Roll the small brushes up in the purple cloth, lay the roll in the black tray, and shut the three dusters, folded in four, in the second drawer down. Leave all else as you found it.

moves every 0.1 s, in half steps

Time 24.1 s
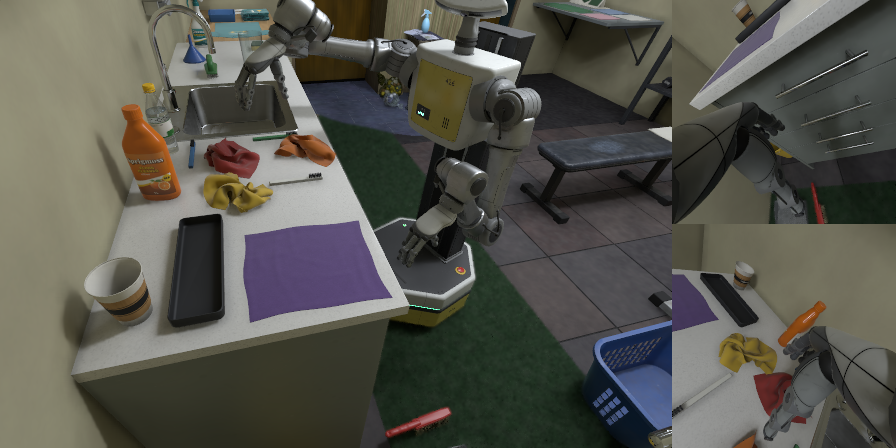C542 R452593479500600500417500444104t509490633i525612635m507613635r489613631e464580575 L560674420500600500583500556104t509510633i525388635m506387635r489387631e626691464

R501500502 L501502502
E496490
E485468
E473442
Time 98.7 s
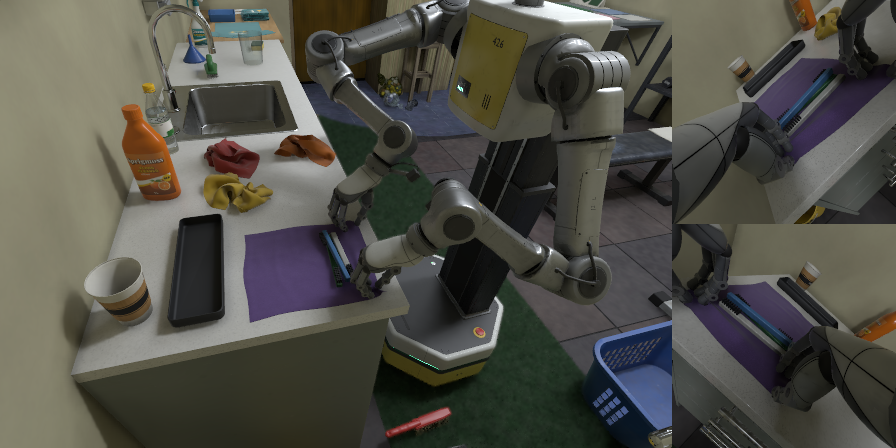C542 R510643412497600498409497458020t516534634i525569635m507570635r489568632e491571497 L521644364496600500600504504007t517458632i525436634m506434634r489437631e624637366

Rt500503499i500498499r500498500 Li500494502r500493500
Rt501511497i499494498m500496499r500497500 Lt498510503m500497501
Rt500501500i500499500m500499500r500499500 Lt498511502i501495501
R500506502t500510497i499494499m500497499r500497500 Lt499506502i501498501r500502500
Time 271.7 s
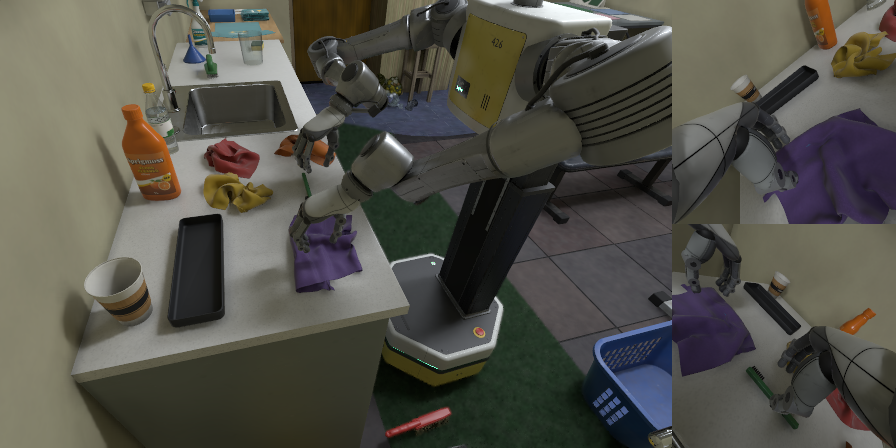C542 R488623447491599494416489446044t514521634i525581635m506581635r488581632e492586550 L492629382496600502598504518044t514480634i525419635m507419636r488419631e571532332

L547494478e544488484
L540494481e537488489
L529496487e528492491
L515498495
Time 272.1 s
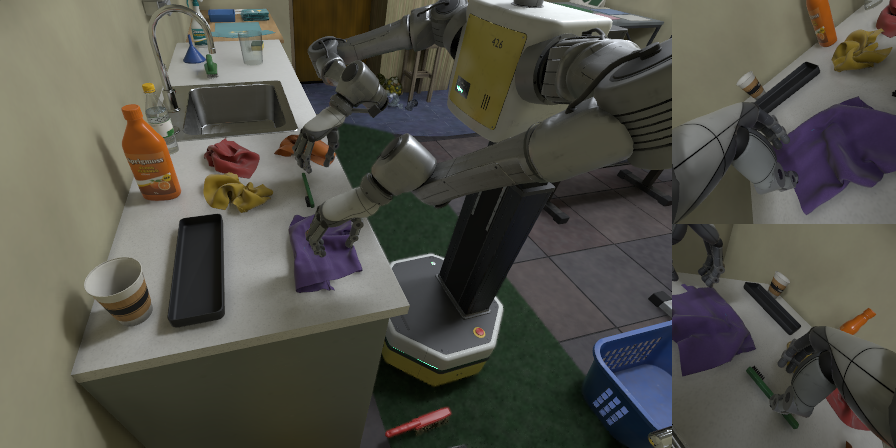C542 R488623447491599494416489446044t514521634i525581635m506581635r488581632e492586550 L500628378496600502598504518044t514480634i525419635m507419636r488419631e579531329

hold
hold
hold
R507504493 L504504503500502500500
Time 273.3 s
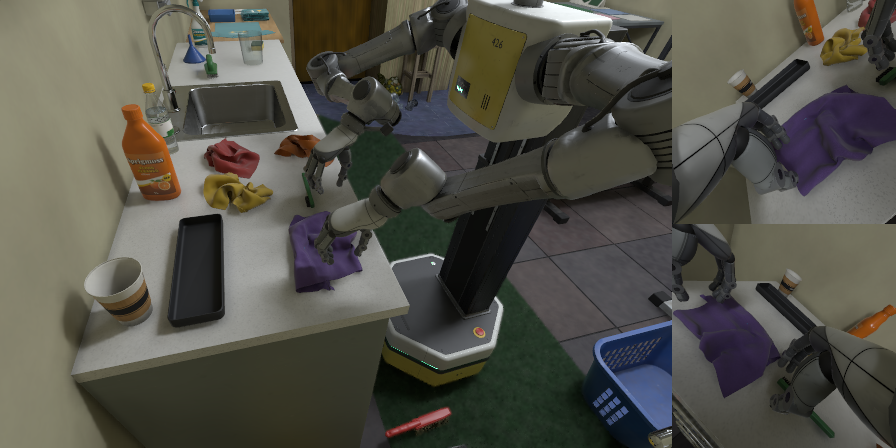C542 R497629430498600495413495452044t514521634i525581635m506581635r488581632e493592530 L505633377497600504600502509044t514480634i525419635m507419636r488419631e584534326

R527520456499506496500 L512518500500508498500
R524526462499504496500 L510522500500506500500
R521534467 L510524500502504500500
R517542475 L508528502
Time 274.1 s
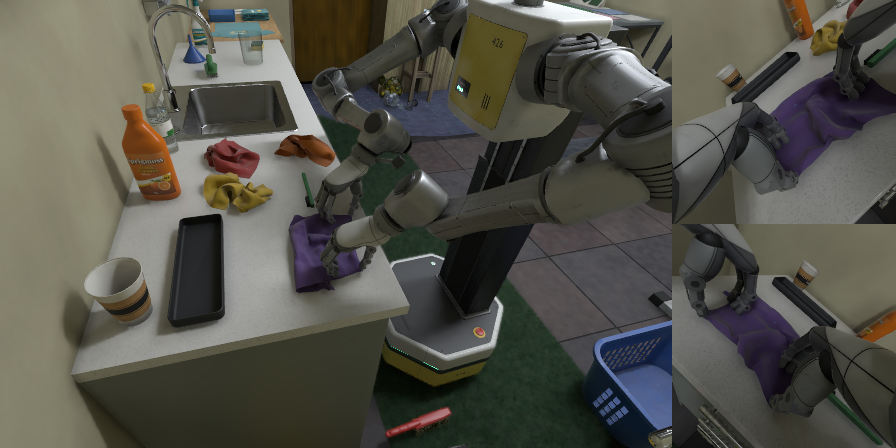C542 R504642417500600495411498454044t514521634i525581635m506581635r488581632e498600516 L508642377498600505600501504044t514480634i525419635m507419636r488419631e585541325

hold
hold
hold
R502502502
R502504502 L500504502
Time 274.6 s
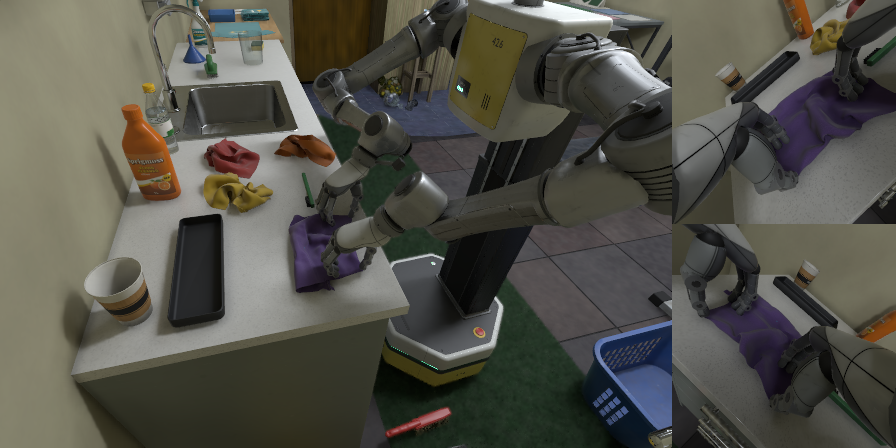C542 R504643417500600495411498454044t514521634i525581635m506581635r488581632e498600516 L508643377498600505600502505044t514480634i525419635m507419636r488419631e585541325

R502506502 L500506502
R502508502 L502506502
R502510502 L502508502
R502508502500502500500 L502508502
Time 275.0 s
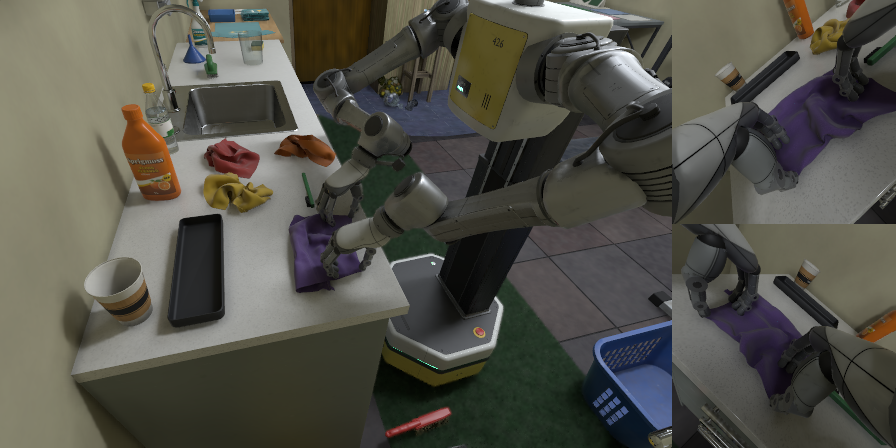C542 R504643417500600495411498454043t514522634i525581635m506581635r488581632e498601516 L508643377498600505600502505044t514480634i525419635m506420635r488419631e584542325

Rt500499500 Lt500499500
hold
Lm500499500
hold
Rt500499500
Rt500501500i500499500m500498500r501497500 Lt500498500i500501500m500501500r500501500
Ri499500500m500499500r501496500 L502506502t500499500m500499500r500504500
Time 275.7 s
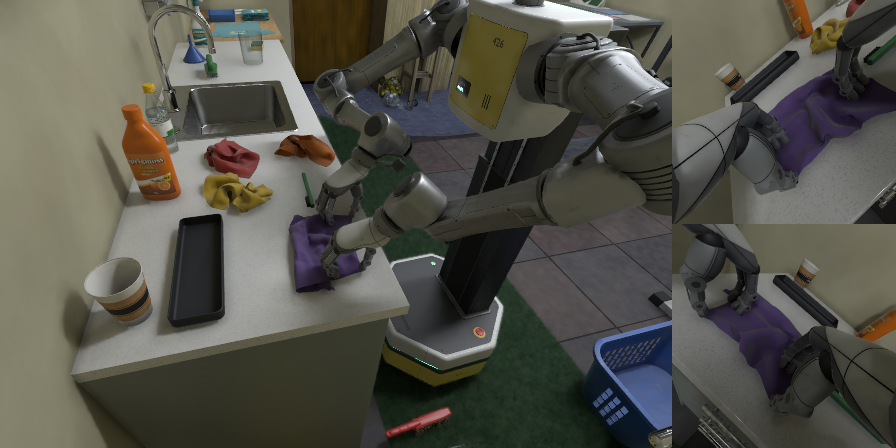C542 R504643417501600495411498455043t514521634i525580635m506580635r489580632e498601516 L508643377498600505600501504043t514479634i525420635m506420635r488419631e584542325

Rt500507499i499497500m500498500r500495500 Lt500493499i500504500m500502500r500505500
Rt501514498i499493499m500497499 Lt501486498i500507499m500503500
Rt501517497i500491499m500496499 Lt501482496i500509498m500505499r500503500
Rt501514497i500492499m500495499r500497500 Lt501486497i499508498m500506499r500503500
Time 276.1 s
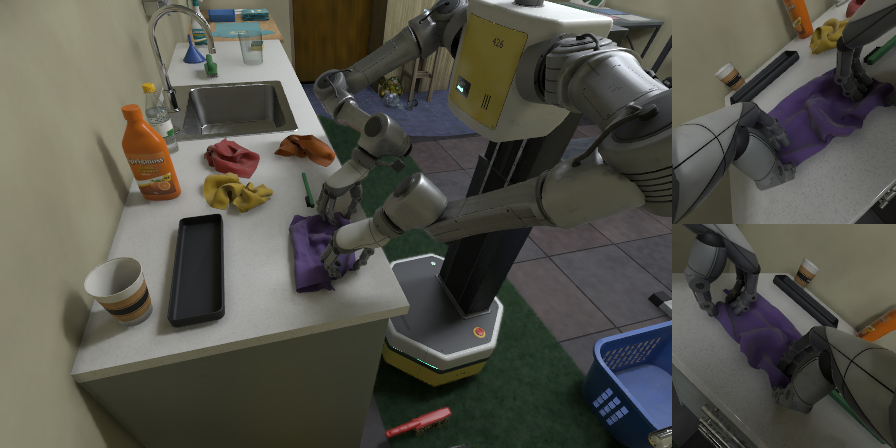C542 R504643417500600495411498455023t516535632i524573634m506576634r488576632e498601516 L507643377498600505600502504023t516465631i524428634m506423634r489425631e584542325

R502504502t500509498i500494499m500495500r500496500 Lt500491498i499506499m500505500r500504500
Rt499506499i500495499m500495500r500495500 L504504503t499495499m500504500r500504500
R504504503t499504499i500496499m500496500r500496500 L504506503t499496500i500503500m500503500r500504500
R502506502t499504499i500496499m500496500r500496500 Lt499496500i500503500m500504500r500504500
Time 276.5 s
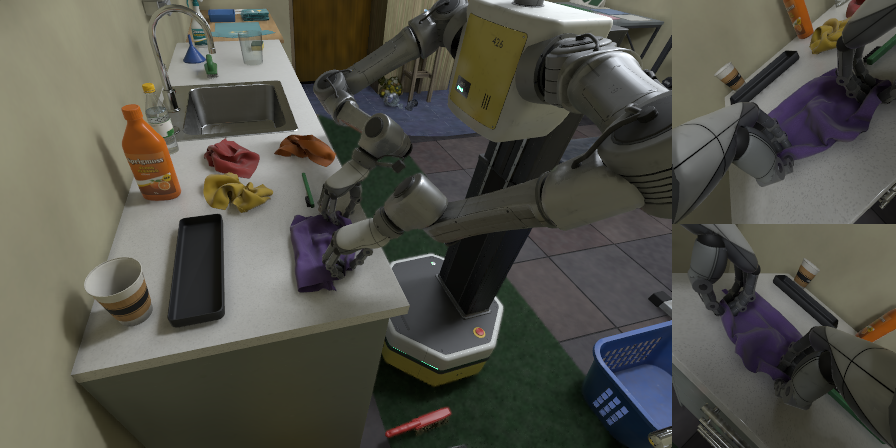C542 R504644417500600495411498455010t518543630i524566633m506570633r489570632e498601516 L508644377498600505600502504011t517458630i524433633m506429633r489430631e584542325

Rt499504499m500497500 Lt499497500i500503500
R502506502t499503500i500498500r500497500 Lt499497500i500503500m500503501r500503500
R502506502t498500501m500499501 Lt499500500r500503500
Rt498496502i500501501r500498500 L502506500t498503501i501500500r500503500
R502506502t498497501i500500501r500498500 Lt498502501m500502501r500503500
Rt499504499i500497500m500498501r500498500 Lt499496499i500503500m500503501
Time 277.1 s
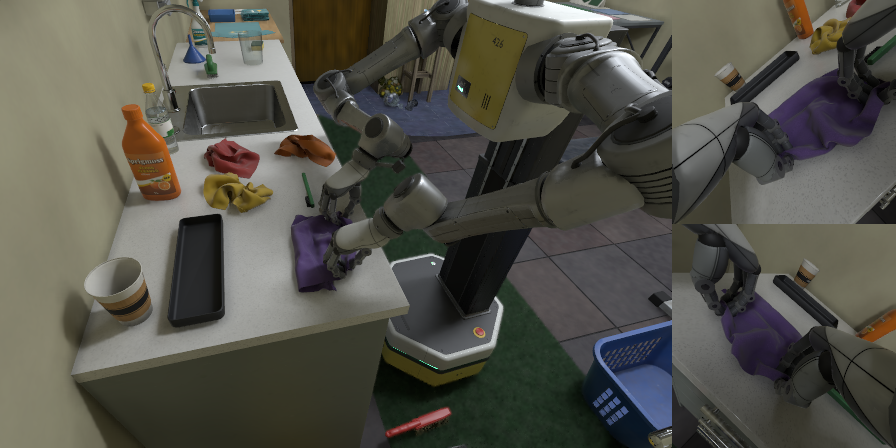C542 R504644417500600494411497455006t518543631i524564633m506567633r489566632e499601516 L507644377498600505600502504008t517458631i524436633m506432633r489435631e584542325

R502508502t499505499r500498500 Lt500494498m500503500
Rt499506498i500496499m500498500 L504508501t500494498i499504499m500504500r500501500
R502506502t499505499m500498501r500498500 Lt499495498i499504499r500502500
Rt499505499i499497500r500498500 Lt499495499
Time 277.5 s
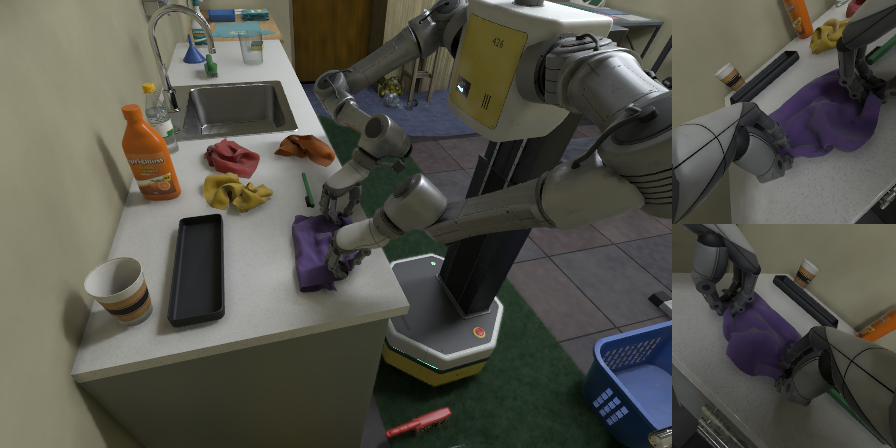C542 R504644417500600494411497455000t518547631i524562633m506564633r489564631e499601516 L507644377498600505600502504001t518454630i524438633m506436633r489437631e584542325

Rt499505499 Lt499495499i500504499m500501501
Rt499505498i499495499m500498500r500498500 Lt499495499r500501500
Rt500506497m500498500r500498500 Lt500494498i500505499m500502500r500502500
Rt500507497i500494498m500498500r500498500 Lt500494498m500502500
R501508504t500507497 L504506503t500494497
Rt500507498 Lt500493497i499506498m500502500r500501500
Rt500507498 Lt500493497
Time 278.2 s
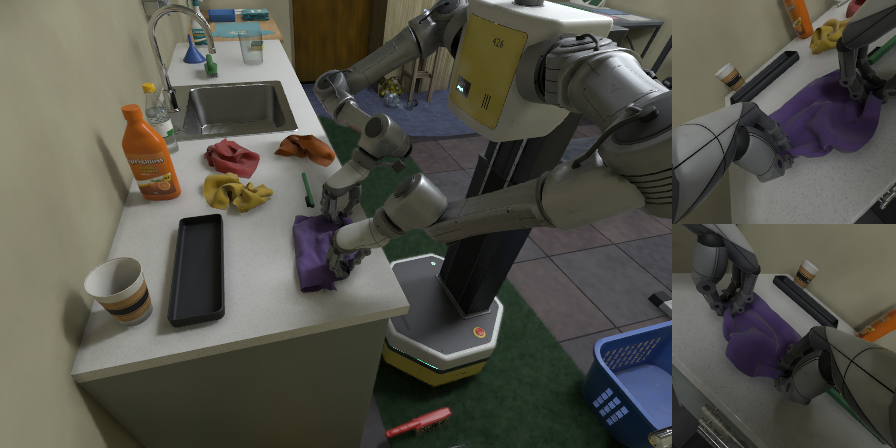C542 R504644417500600494411497455000t518547631i525561634m506561633r489560631e499601516 L507644377498600505600502504000t518454631i524439634m506438633r489440631e584542325

Rt500507498 L502506500t500493498m500502500
Rt500507497m500498500r500499500 Lt500493498
Rt500507497 Lt500492498
R499502504t500507497 L500500498t500492497m500502500r500501500
R495494505t500507497 L499494496498498500500t500492497
R491484504500502500500t500507497 L497484495t500492497i499507498m500503499
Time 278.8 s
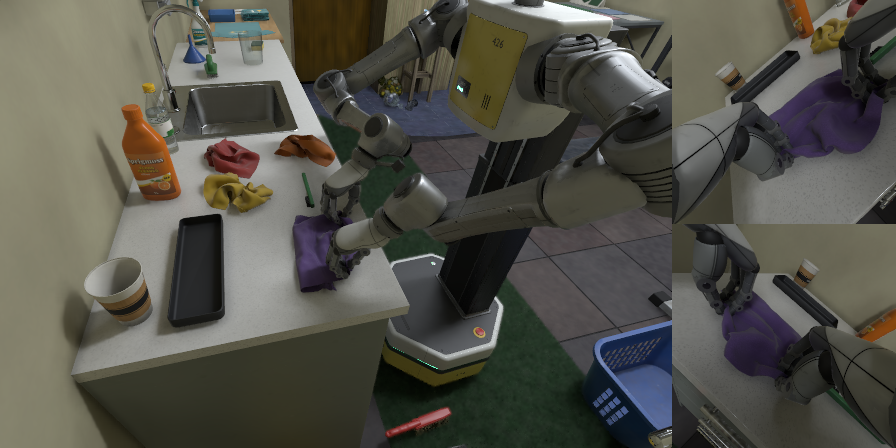C542 R504643417500600495411498455000t518547631i525561634m506560633r489559631e498601516 L507643376498600505600502505000t518454632i524439634m507438634r489441631e584542325

R491474506t500507498 L497474495500498502500t500492497r500501500
R490472508498502502500t500507498 L495470493500498502500t500492497
R488472508t500508498 L496470491500498502500t500491497i499507498
R489472506500502502500t500508497i499493498r500499500 L494472491500496502500t500491497r500501500
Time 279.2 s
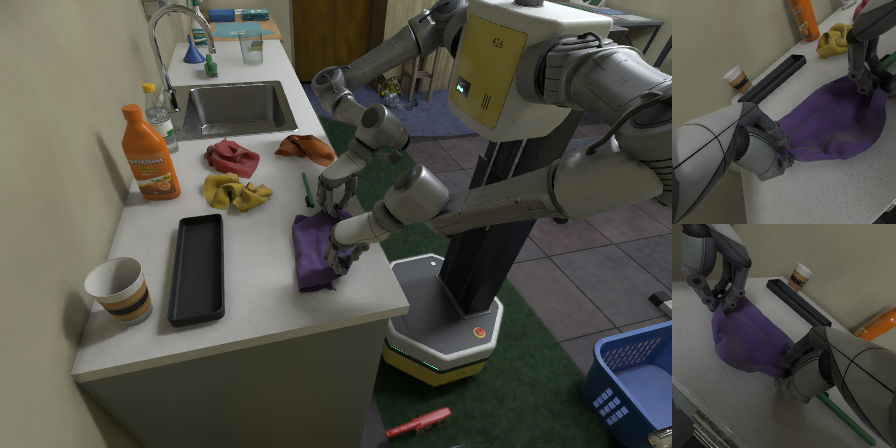C542 R501638418500600494410497456000t518547632i525562634m506560634r489559631e497599517 L506637374497600504600503506000t518454632i524439635m507439634r489442631e587538325

R489472506500502502500t500508497m500498500 L493474493499496504500t500491497m500503500
R491478506500502502500t500508497 L495480495t500491496i499508497
R493484505500502502500t500508497i499492498r500499500 L498484498t500490496r500501500
R497492504t500509497m500497499 L500492500t500490496m499503499
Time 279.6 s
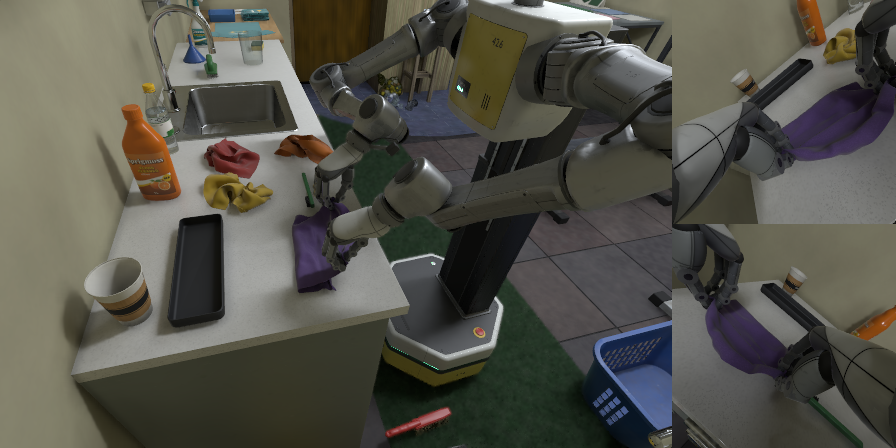C542 R499633419498600493410496458000t518547632i525561635m506560634r489558631e496596518 L505632372495600504600504508000t518454632i524439635m507440635r489442631e589535325

Rt500509497r500499500 Lt500490496
Rt500510496i498492497m500497499r500499500 Lt500490496
Rt500510496i498491497m500496499r500499500 Lt500490496
Rt500510496r500499500 L502500502t500490496
Rt500510496 Lt500490496
Rt500511496r500499500 Lt500490496
Rt501511496 Lt500490496
Rt501511496 Lt500490496
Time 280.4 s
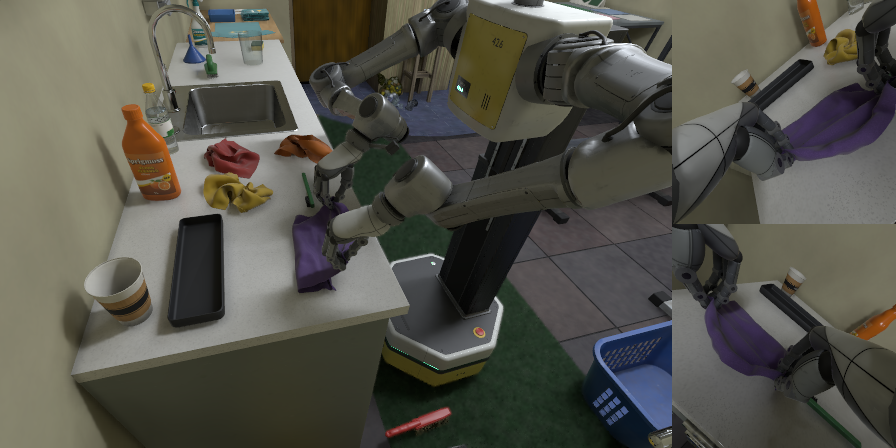C542 R499632419498600493410495458000t518547633i525561635m507559635r489556631e496596517 L505632372495600504600504508000t518454632i524439635m506441634r489443631e589535325

Rt501511496 Lt500490496
R498498502t501511496i499491497e494488499 L500498502t500490496
R492492500t501511496e490482498 L494494499500498502500t500490496
R482482501t501511495 L487486495t500490496
R472474499498500502500t501512495i498490496m500496498r500499500 L479478492500498502500t500490496e493476507
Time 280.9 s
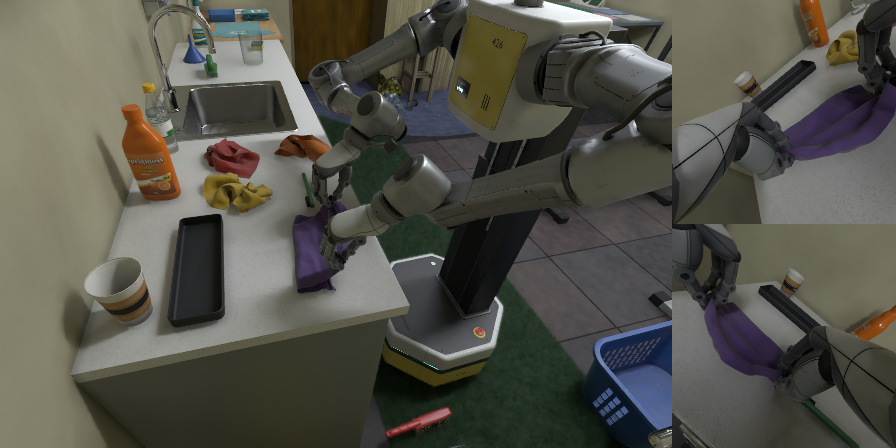C542 R497630419498600493410496458000t518547633i525561635m507559635r489556631e494594518 L503631372494600504599505509000t518454632i524439635m506441634r489443631e589534325

R466468496t501512495 L475472491502496502500t500490496
R466468498500502502500t501512495 L475472491t500490496
R464468495500502502500t501512496 L474472489500496502500t500490496
R462470495497500504500t501512496 L472474488t500490496
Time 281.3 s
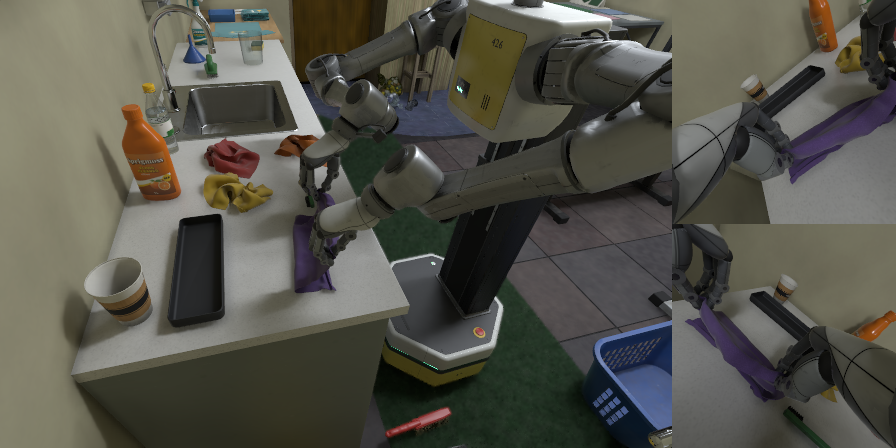C542 R489624417497600493409494458000t518547633i525561635m507559635r489555631e492589517 L497625369493600505599506511000t518454632i524439635m506441634r489443631e588530326

R460476494t501512496 L469480490499496504500t500490496
R458482494497500504500t501511495 L467484492t500490496
R456484494t501511495m499495498e490472498 L465488491499496504500t500490496
R454486493499500504500t501511495 L463488489t500490496
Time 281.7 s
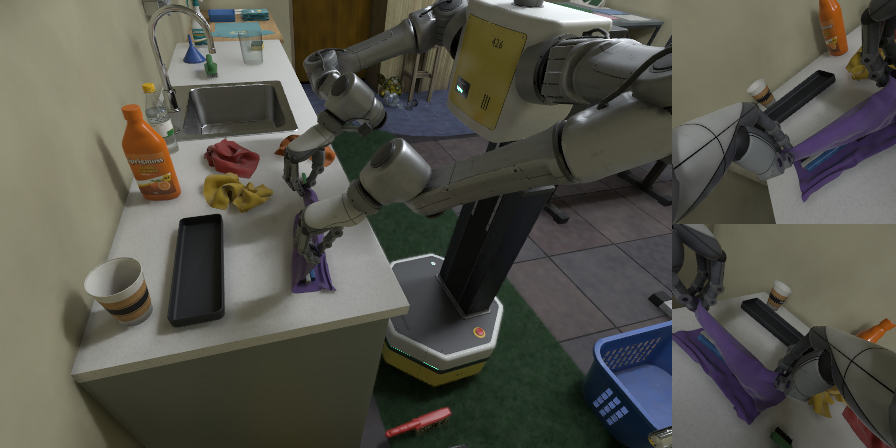C542 R480619415495600491409492458000t518547633i525561635m507559635r489555631e491585518 L490621366491599505599508514000t518454632i524439635m506441634r489443631e585528327

R454490493499500504500t501512495 L461490489497498504500t500490496
R454492493497500504500t501512496 L461490489497498504500t500490496
R454496493t501512496 L463494491499496504500t500490496e471490513
R454502493t501512495 L461502490t500490496e467494514
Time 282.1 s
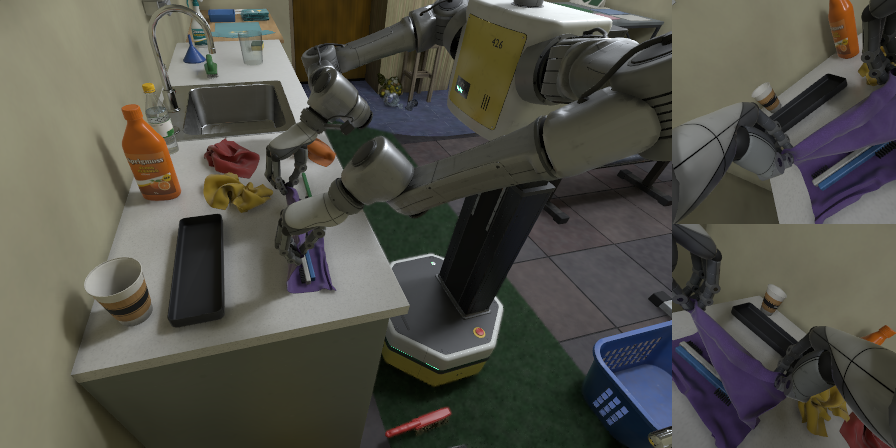C542 R470617413494599491410490458000t518547633i525561635m506559635r489555631e490582517 L482619364489599504598510515000t518454632i524439635m506441634r489443631e580527329

R455510491t501512495 L461508490t500490496e465502514
R457516492t501512495 L461514490t500490496e463510513
R457518492t501512495 L459514490500498500500t500490496e463512513
R457518492t501512495 L461516490t500490496e462512515
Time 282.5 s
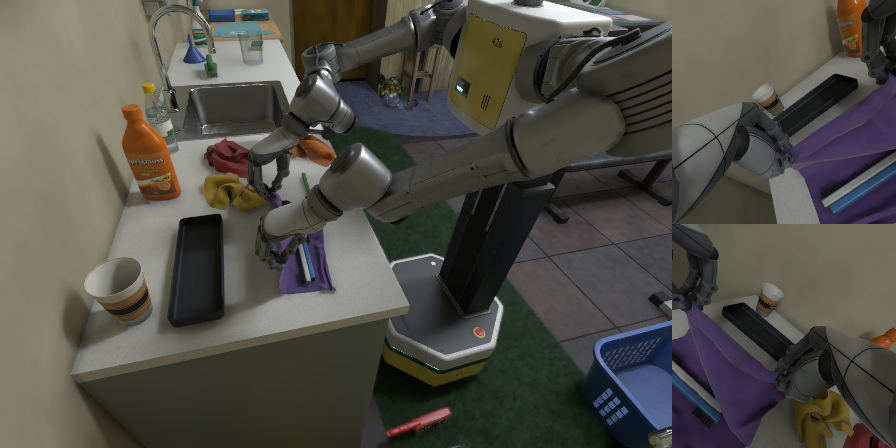C542 R460620410494599491410490458000t518547633i525561635m506559635r489555631e490581515 L473621361489599504598510516000t518454632i524439635m506441634r489443631e573529332

R457520492t501512495 L461516492t500490496
R459524492t501512495 L463520491498498502500t500490496
R460526494t501512495 L465522491t500490496
R464532495t501512495 L467528492t500490496
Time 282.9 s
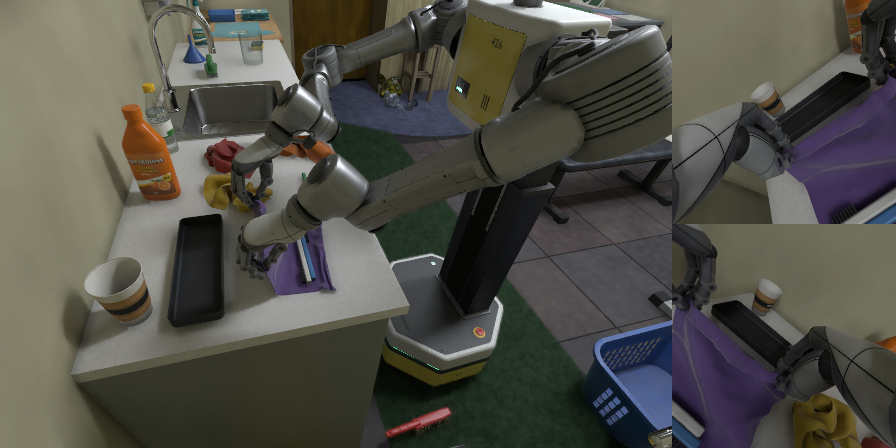C542 R451624408494599491410490458000t518547633i525561635m506559635r489555631e490582513 L464625359489599504598510517000t518454632i524439635m506441634r489443631e566533334

R467534494t501512495 L469530492t500490496
R467536494t501512495 L471530494t500490496
R470534496t501512495e506504481 L474528495t500490496
R478528498t501512495e503500482 L480522496t500490496
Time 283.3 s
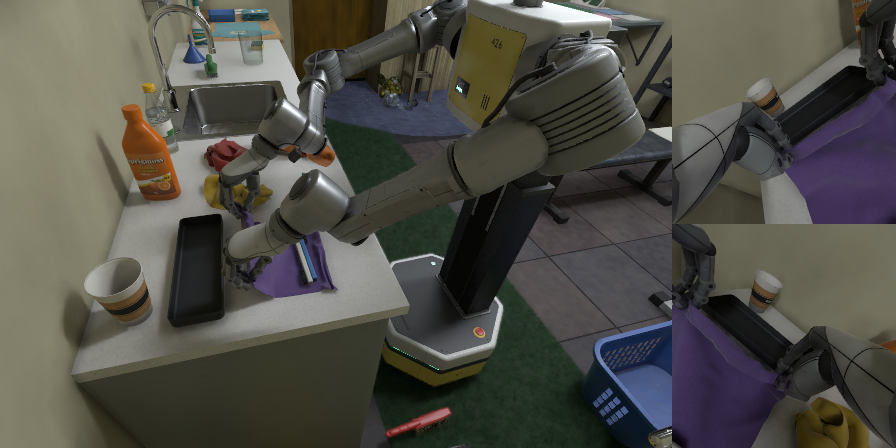C542 R444631406494599491410490458000t518547633i525561635m506559635r489555631e492584509 L457631357489599504598510517000t518454632i524439635m506441634r489443631e561538337

R486518499t501512495 L488516498t500490496
Rt501512495 Lt500490496
R501504504500500502500t501512495 Lt500490496
Rt501512495 Lt500490496
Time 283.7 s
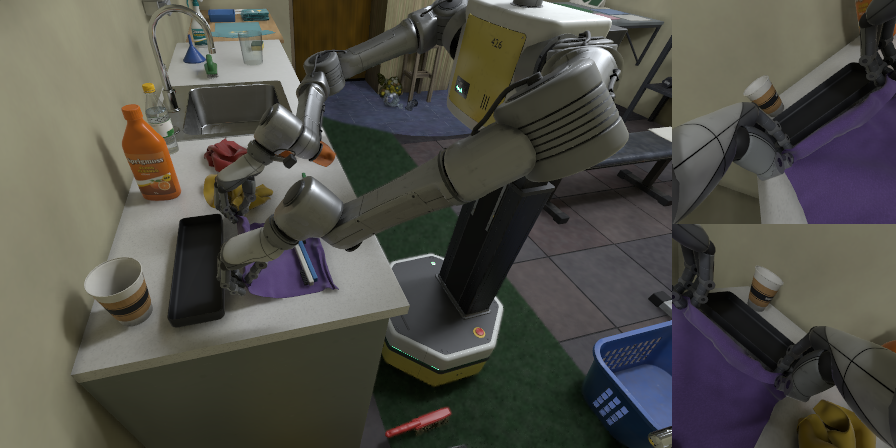C542 R442633405493599490410490458000t518547633i525561635m506559635r489555631e492585508 L456633357489599503598511517000t518454632i524439635m506441634r489443631e559540337

Rt501512495 L502500502t500490496
Rt501512495 Lt500490496
Rt501512495 Lt500490496
Rt501512495 Lt500490496
Rt501512495 Lt500490496
Rt501511495 Lt500490496
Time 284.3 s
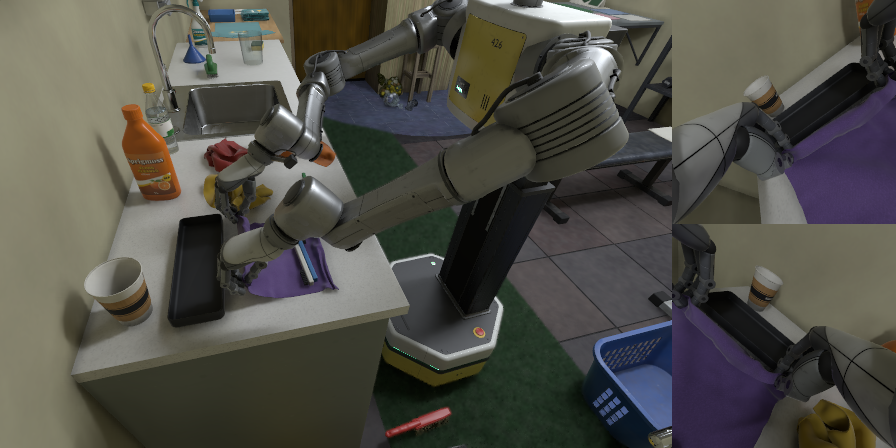C542 R442633405493599490410490458000t518547633i525561635m506559635r489555631e492585508 L456633357489599503598511517000t518454632i524439635m506441634r489443631e559540337

R497506504t500505498i499495498m500500499r500504500 L498506500t499496499i500504499m501498500r500496501
R493510505t498491501i500506500m501510501r500512500 L494510497t498509501i500494500m501490501r500487501
R495510505t497480501i500514500m500513500r500516500 L494510497t497519502i500486501m500486501r500484500
Rt496478501i500515500m500514500r500517500 Lt496521502i500485501m500486501r500490499
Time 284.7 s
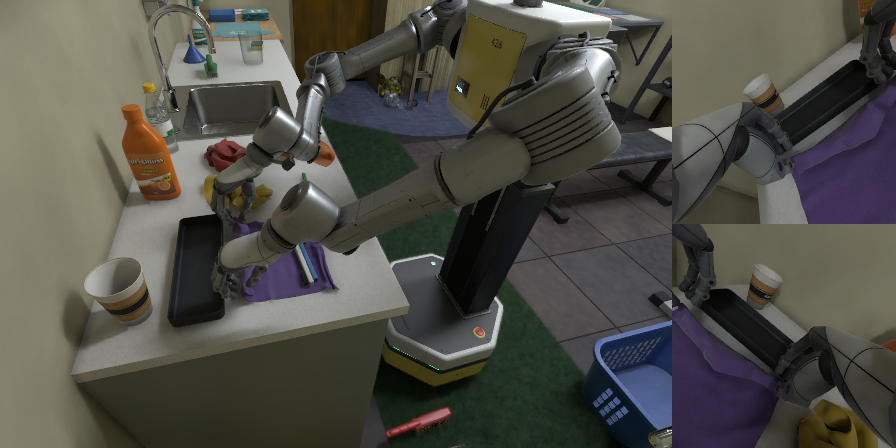C542 R441635406493599491410490458019t516534634i525570635m506569635r489568631e492585508 L454635356489599503598510517020t516466634i525430635m506429635r489430632e558542338

R502500502t498486501m500510500r500510500 Lt498513501r500491500
Rr500506500 Lr500495500
hold
hold
hold
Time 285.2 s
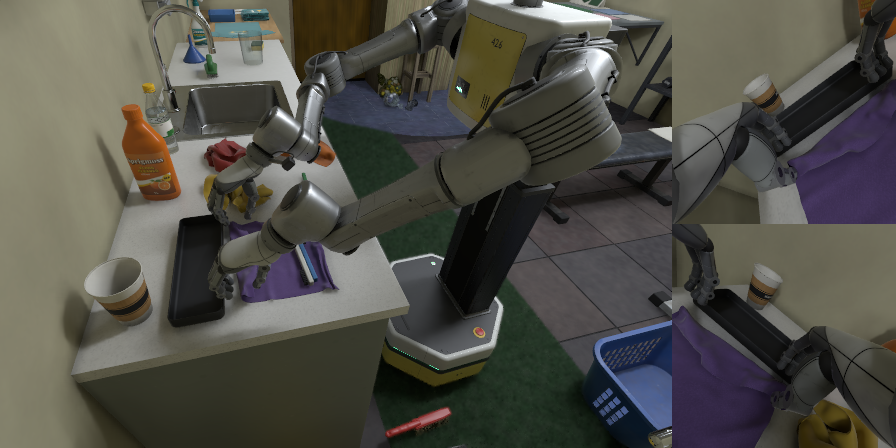C542 R441635406493599491410490458035t514525634i525577635m506577635r489577631e492585508 L454635356489599503598511517035t514475634i525424636m506424636r489423631e558542338

hold
hold
R507486505 L506486501500502500500
R511472506502500502500 L510470500
R521458506 L519456496500504500500
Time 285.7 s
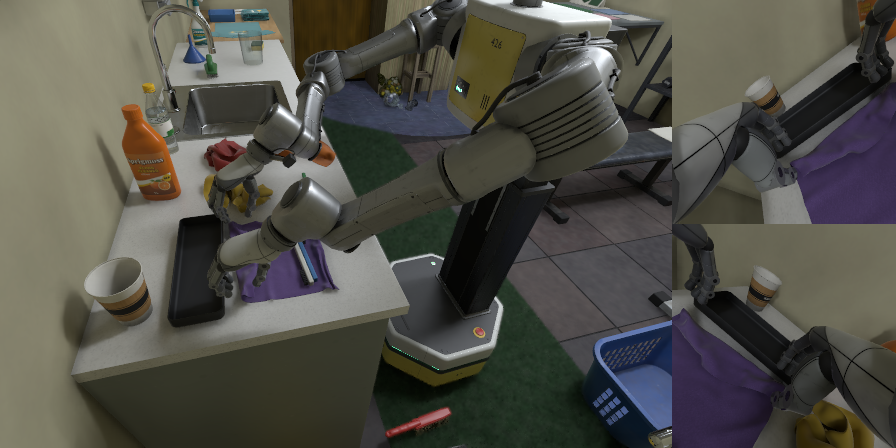C542 R442632406492599491410489458035t514525634i525577635m506577635r489577631e492584509 L455632355489599504598511517035t514475634i525423636m506424636r489423631e560539337

R534454503502502500500 L531454490500506500500
R549460499502502498500 L543458476502512500500
R560474495505502497500e496480489 L551468467504518501500
R566484494507502497500 L557478460504522501500
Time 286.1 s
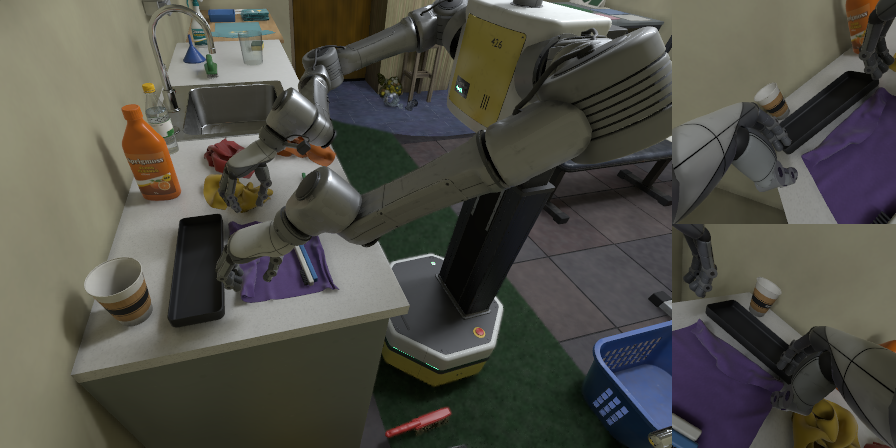C542 R451624406492599493409490459035t514525634i525577635m506577635r489577631e491581509 L463623351488599506599511509035t514475634i525423636m506424636r489423631e569532333

R571486493507504497500 L559482458504524503500
R573488494507504497500 L563484459504522503500
R571488493 L561484461506522501500
R558490495505502497500 L551486467504518501500
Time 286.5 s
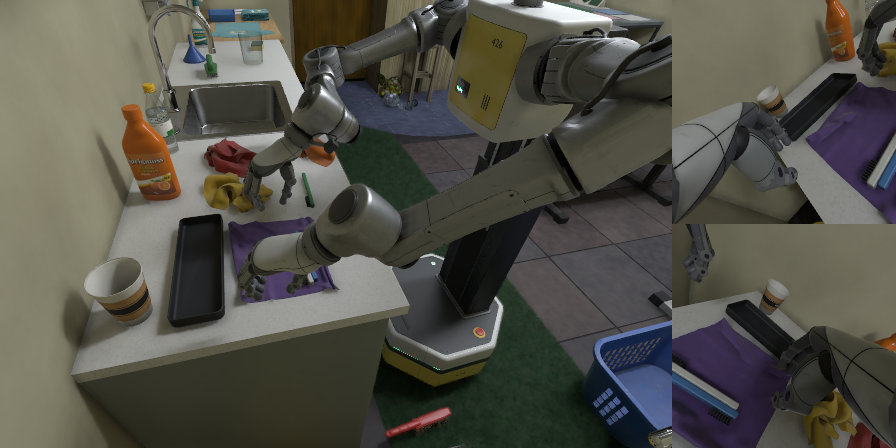C542 R465621404493600496408493461035t514525634i525577635m506577635r489577631e492581506 L475619342487599510599513493035t514475634i525423636m506424636r489423631e581528329

R541494498 L537490477502512500500
R522498500 L520496490502508500500
hold
hold
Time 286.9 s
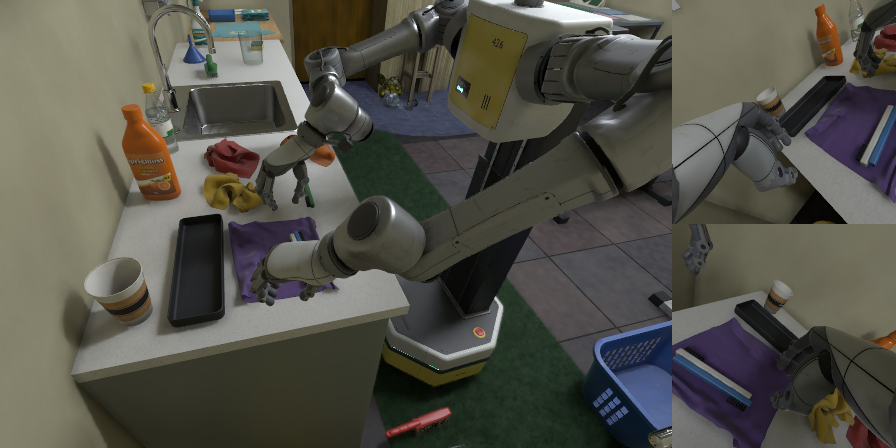C542 R471620404495600498408494462035t514525634i525577635m506577635r489577631e492582504 L480617339487598512598514487035t514475634i525423636m506424636r489423631e585526328

hold
R505502517500502500500t500503500m500499500r500498500e495490507 L501504515498496498500t500498500i500503500m500502500r500502500
R510506534500504500500t500501499m500501500e493498523 L503508529498490498500t500497499i500503499
R512510555500506498500t501506499i500498500m500499500r500498500e492506539 L503512547496486497500t501491499i500506499m500503499r500502500
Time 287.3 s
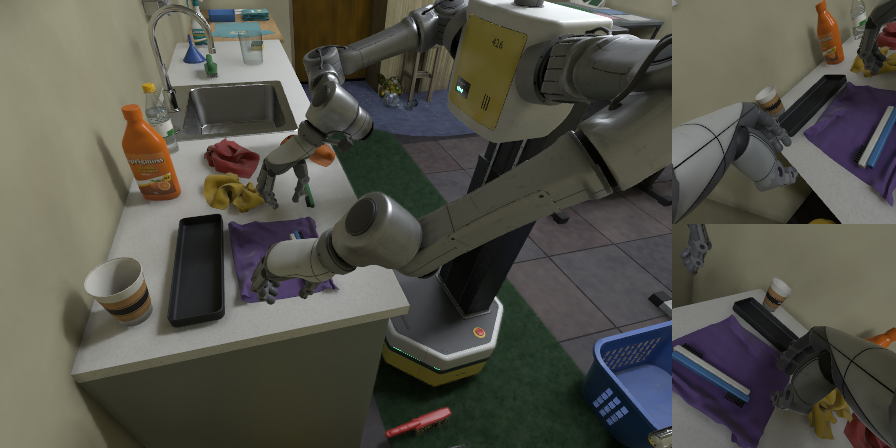C542 R471621407495600498407494463034t515527634i525577635m506576635r489575631e491581507 L480618341488599512599513490032t515473634i525426636m506425636r489425631e585526328

R515514570501508496500t500501500i500500501 L503516558497482495500t500499500i500501500m500501500
R516514576503508496500i500497500m500497500 L504518564497482495500t500496499i500503499m500502499e481508504
R516514576502508498500t500504500 L504520564497482495500t499503501i500498500m500500501
R516516576502510498500t500499500i500498500m500499500 L502520564495482495500m500499500
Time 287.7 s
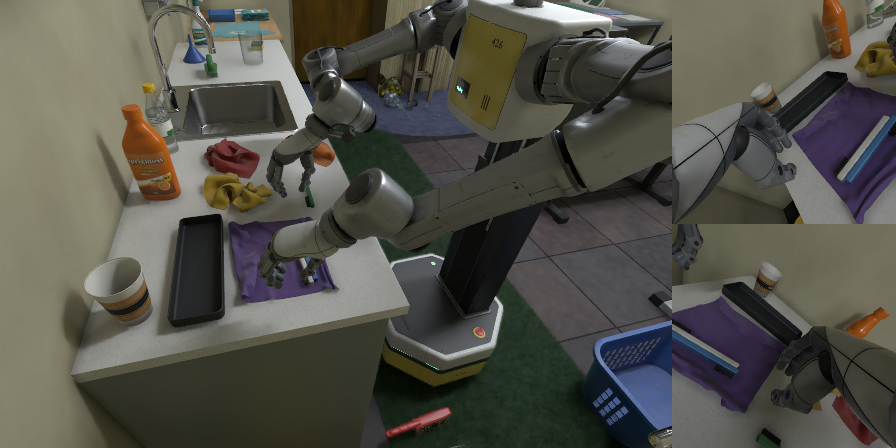C542 R474623421496600499405496468029t515529634i525574635m506574635r489574631e490585519 L480622353490599508600510503025t515469633i525429635m506427635r489426631e583528328

R516516574501510496500 L502520564495482495500m500499500
R515520570501508496500 L504522564497480495500t500501500
R516524564503508496500e503510549 L504526566497480495500
R515530558503508496500e506512542 L504530566495480493500
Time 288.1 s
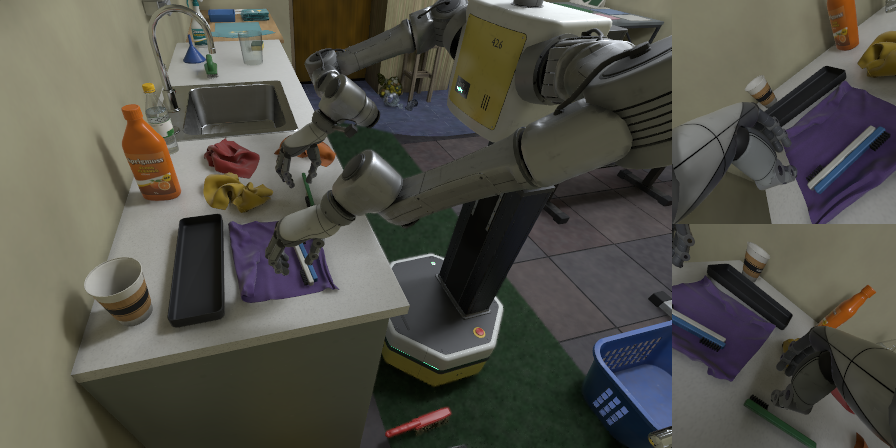C542 R477627436498600499403498474030t515527634i525574636m506574635r489574631e491589531 L481626366493600504598506517030t515472634i525427635m506426635r489426631e575531330

R513534549502506498500e507512540 L503536568495480493500
R512538545500504498500 L503538570497480493500
R510536541500504498500 L503538568498480491500e429514539
R510530534500504498500 L502532555497484493500e435508540
